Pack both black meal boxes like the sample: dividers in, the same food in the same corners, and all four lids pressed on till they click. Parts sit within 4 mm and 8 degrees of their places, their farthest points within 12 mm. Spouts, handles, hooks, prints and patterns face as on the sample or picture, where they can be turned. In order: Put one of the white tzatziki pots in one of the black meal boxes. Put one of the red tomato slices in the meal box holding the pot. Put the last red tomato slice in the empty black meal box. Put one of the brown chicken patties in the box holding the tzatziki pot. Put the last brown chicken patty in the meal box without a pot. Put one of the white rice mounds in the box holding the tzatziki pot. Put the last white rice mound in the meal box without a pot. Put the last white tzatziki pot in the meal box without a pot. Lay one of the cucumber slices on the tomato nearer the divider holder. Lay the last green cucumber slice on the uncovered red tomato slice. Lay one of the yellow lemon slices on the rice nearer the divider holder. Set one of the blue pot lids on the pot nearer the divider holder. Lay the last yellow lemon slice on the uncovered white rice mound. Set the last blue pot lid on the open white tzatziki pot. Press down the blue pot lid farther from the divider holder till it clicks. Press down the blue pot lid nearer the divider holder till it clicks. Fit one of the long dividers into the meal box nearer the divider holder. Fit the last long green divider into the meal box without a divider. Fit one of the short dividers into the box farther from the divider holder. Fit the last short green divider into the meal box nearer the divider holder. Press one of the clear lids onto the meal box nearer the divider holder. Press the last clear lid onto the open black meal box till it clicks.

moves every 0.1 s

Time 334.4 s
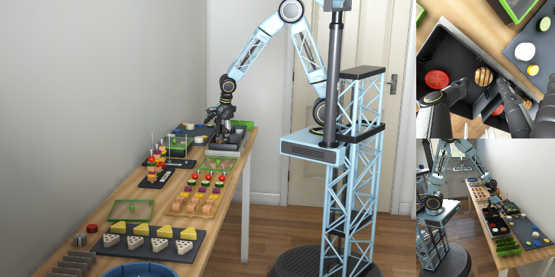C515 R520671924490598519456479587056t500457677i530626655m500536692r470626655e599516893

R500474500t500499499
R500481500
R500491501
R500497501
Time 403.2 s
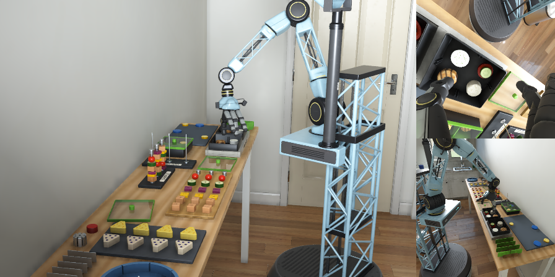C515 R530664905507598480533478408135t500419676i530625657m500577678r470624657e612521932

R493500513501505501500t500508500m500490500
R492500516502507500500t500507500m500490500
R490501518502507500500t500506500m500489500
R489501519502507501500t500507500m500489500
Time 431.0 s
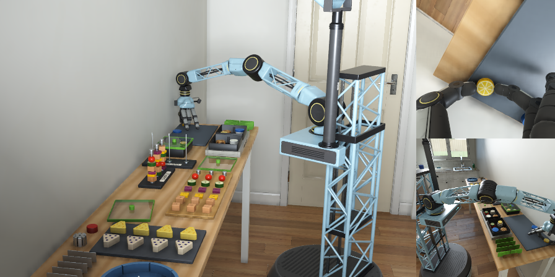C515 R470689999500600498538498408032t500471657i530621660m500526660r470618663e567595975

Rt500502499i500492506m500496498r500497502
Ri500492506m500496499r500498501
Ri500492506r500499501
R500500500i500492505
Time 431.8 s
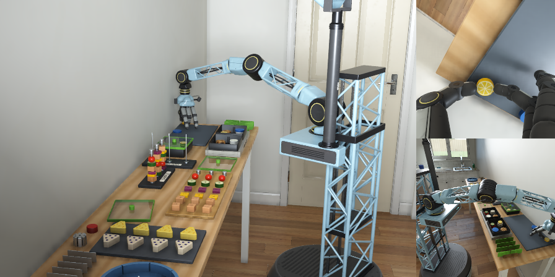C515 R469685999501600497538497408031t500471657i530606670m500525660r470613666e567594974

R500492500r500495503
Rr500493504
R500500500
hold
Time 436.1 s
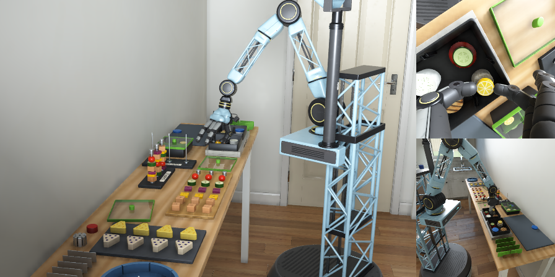C515 R515679904481597482430474433031t500471657i530605671m500525660r470606670e600521922

hold
hold
hold
Rt500501500m500498499
Rt500499500m500499500
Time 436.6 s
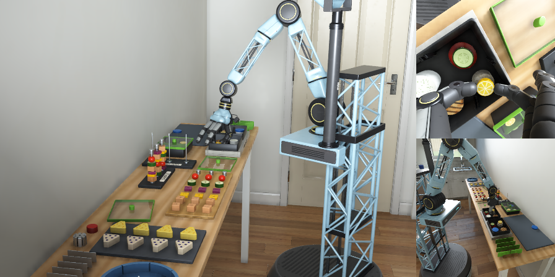C515 R515679904481597482430474433031t500471657i530605671m500526660r470606670e600521922

Rm500501500
Rt500499500
Rt500499500m500501500
Rt500498500m500501500
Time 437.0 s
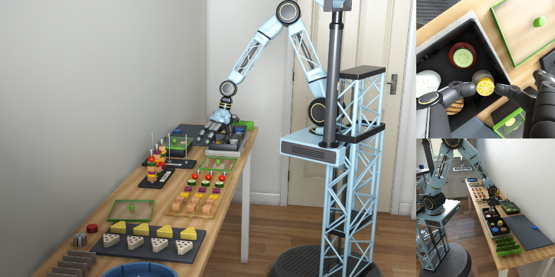C515 R515679904481597482430474433034t500470657i530605671m500527660r470606670e600521922

Rt500495500m500504500
Rt500495500
Rt500497500i500503498r500503498
Rt500499501i500511493r500511493
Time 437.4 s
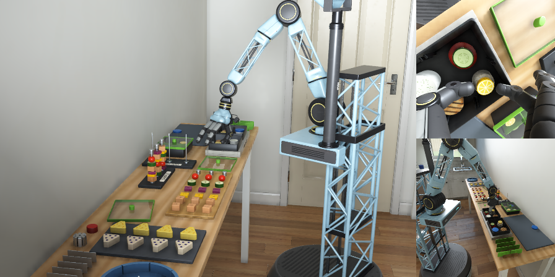C515 R515680904481597482430474433042t500466657i530607670m500531660r470608669e599521922

Rt500500501i500514490r500512492
Ri500513490r500511492
Ri500509493r500508494
Rr500506495
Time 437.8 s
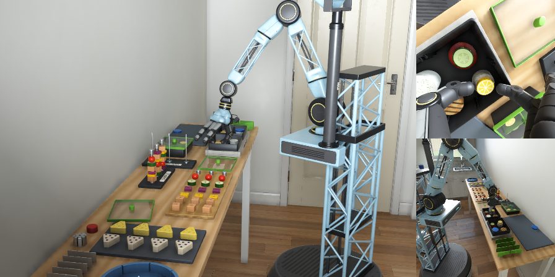C515 R515680904481597482430474433042t500466658i530623658m500531660r470622659e599521922

Ri500503498
hold
Rr500501499
R500494500
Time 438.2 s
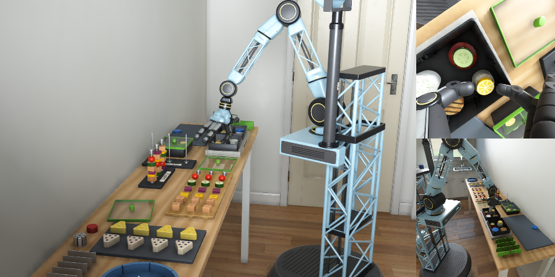C515 R515679904481597482430474433042t500466658i530623658m500531660r470624657e599521922

R500485500i500501499
R497476506500499500500
R491470515501497499500i500502498
R483475529503495498500
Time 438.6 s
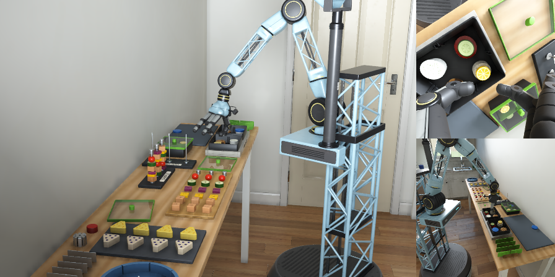C515 R512668908482597483432475431042t500466658i530623659m500531660r470624657e605519920

R474488541504493498500
R469500549504492498500
R469503553505492499500
R470502551506492500500
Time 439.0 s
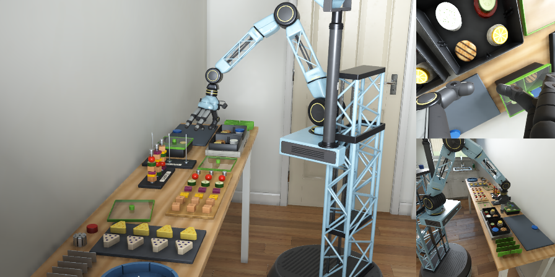C515 R499668930486598488441482422042t500466658i530623659m500531660r470624657e599524928

R469502551506492500500
R468503551506493499500
R469502551506493499500
R470501551506492500500
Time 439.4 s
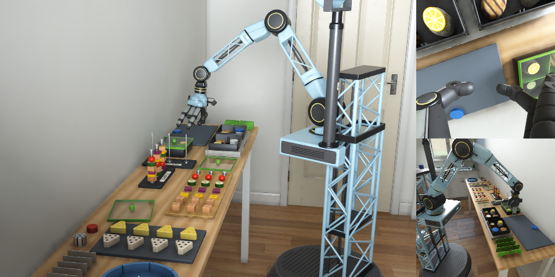C515 R486668952489599494450489414042t500466658i530623659m500531660r470624657e589534938

R469502551506492501500
R469503551506492501500
R469502550506492501500
R469502550506492501500
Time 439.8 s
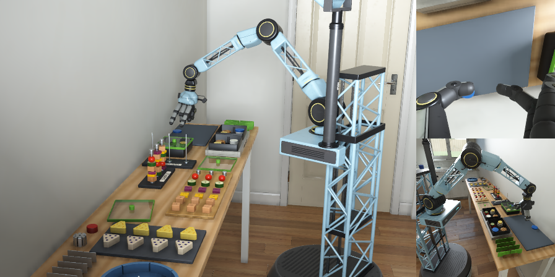C515 R472669975489599500462496408042t500466658i530623659m500531660r470624657e580545948

R469502551506493501500
R472508546506494501500
R477519537505494501500
R485525524504496501500
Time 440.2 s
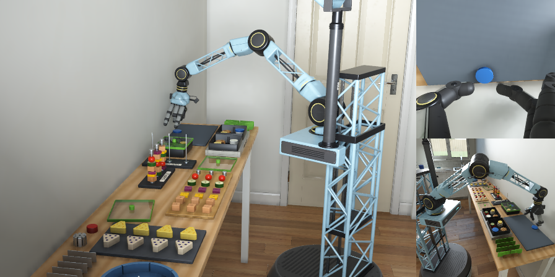C515 R461675993489599505471502404042t500466658i530623659m500531660r470624657e571560955

R493524510
R498516501
hold
R500502499500500501500
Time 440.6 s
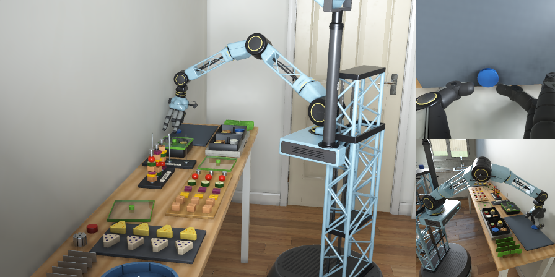C515 R460681995488599507471503404042t500466658i530623659m500531660r470624657e568564956

hold
hold
hold
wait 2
R500504498t500498500m500503500
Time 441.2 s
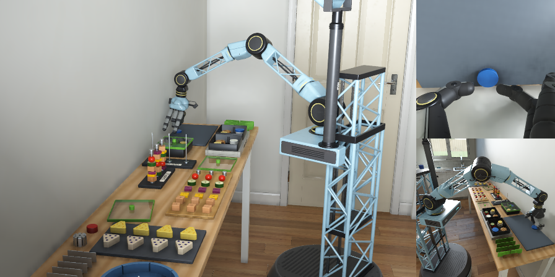C515 R460681995488599506471502404042t500466658i530623659m500531660r470624657e568564957

R500508496t500495504m500506505
R500511497m500506504
R500511499
R500510500t500499501
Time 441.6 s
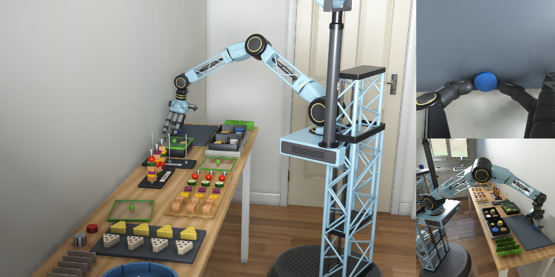C515 R460685993488599506471502404052t500461661i530623659m500537664r470624657e567565957

R500509500
R500505500
Rt500499501
Rt500499501
Rm500501502
Rt500501498i500502498m500498498
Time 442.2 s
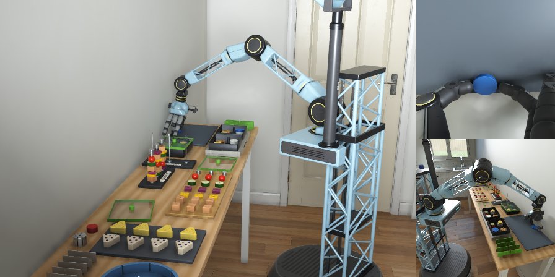C515 R460687993487599506471502404052t500462662i530623659m500537664r470624657e567566957

R500503501t500505496m500495497
R500504501
Rm500496498
R501503500t500498502i500501499m500499500
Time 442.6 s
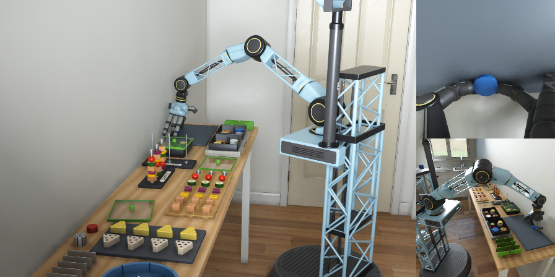C515 R460688993487599506471502404045t500465658i530623658m500533661r470624657e567567958

Rt500499502i500498502m500497499r500495504
R500504500i500495504m500498500r500493506
R500504501t500503497i500493506m500496498r500492506
Ri500492507r500492506
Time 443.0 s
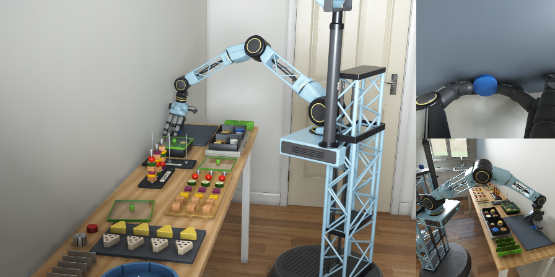C515 R460688993487599505471502404045t500464659i530624658m500533660r470618662e567567958

Rr500492506
Rt500502499i500491507r500493505
Ri500491507r500493505
R500501500r500495503
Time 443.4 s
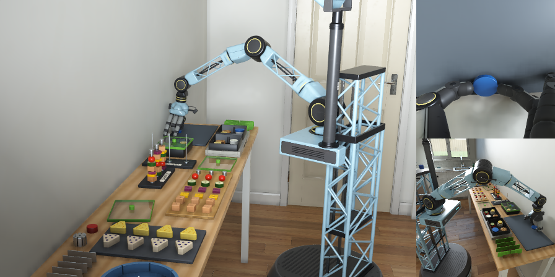C515 R460688993487599504471500404045t500464658i530622659m500532660r470609669e567568958

R500497500
R500493500
R500489500i500492506r500499500
R500489500i500492506
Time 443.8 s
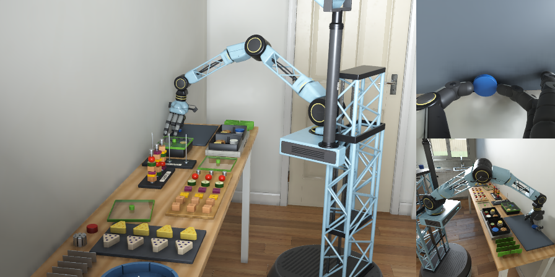C515 R460685993487599506471502404044t500465658i530615665m500532659r470605671e567566957

Ri500493505
hold
Ri500498501
hold
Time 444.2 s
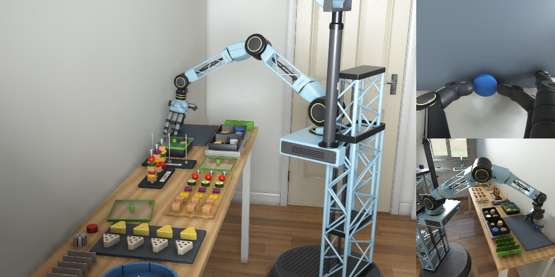C515 R460684993488599506471502404044t500465658i530608670m500532659r470605671e567565956

R501496500i500499500
R501488501i500498501
R501475500500501500500
R503461497500503500500
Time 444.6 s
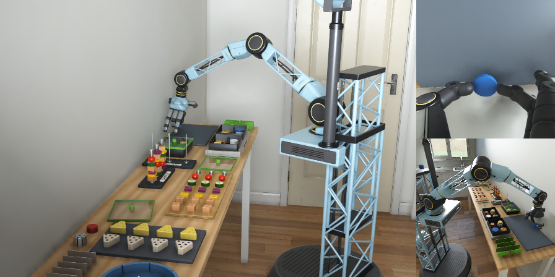C515 R460679993488599506471502404044t500465658i530607670m500532659r470605671e569562956

R509460491499511500500
R519475481498525500500
R525491474497535500500
R529498471496538500500
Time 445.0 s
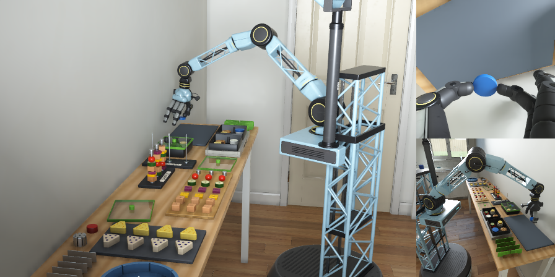C515 R467667986489599508441500420044t500465658i530606670m500532659r470605671e574550946

R529499472496539500500
R529500473497539501500
R529500472497538501500
R529500471497538501500
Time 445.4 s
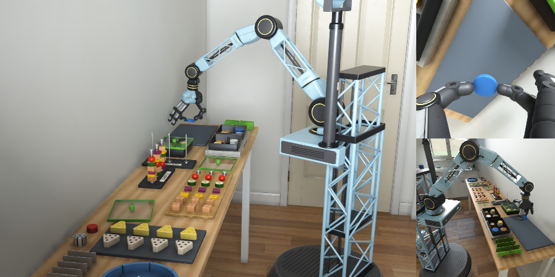C515 R480667974492599509406495467044t500465658i530606670m500532659r470605671e578538933

R529500472497538502500
R529501472498538502500
R529500472498538502500
R528500471499538502500
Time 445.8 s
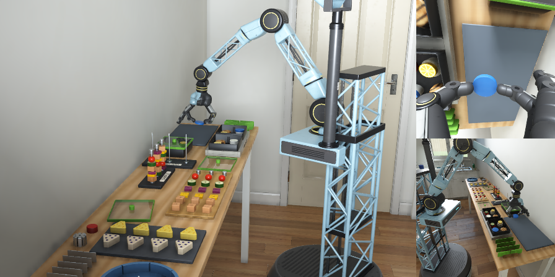C515 R493667962494599510403491524044t500465658i530606671m500532659r470605671e583529919

R529500472499539502500
R529500472500539502500
R528500472500538503500
R528501472501537502500
